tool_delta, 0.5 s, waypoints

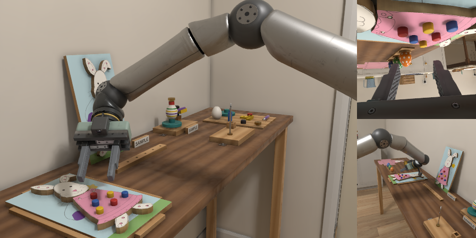R -163 247 588, 0 56 -83, 100 -1 -1, 47. Camera 1129, 0 23 97, 100 1 0

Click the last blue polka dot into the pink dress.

R463500431500538500563
